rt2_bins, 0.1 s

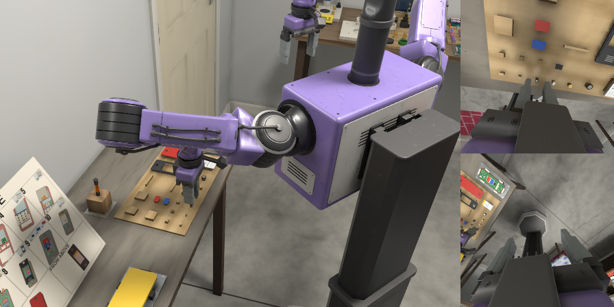R 401 -139 357, 0 0 -100, 0 -100 0, 94. L 342 271 49, 0 0 -100, 61 -79 0, 26. Base. Camera -523 771 962, 64 -47 -61, -57 -82 3

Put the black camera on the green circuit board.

0 128 128 128 128 128 128 0 128 129 125 128 128 130 193 128 128 128
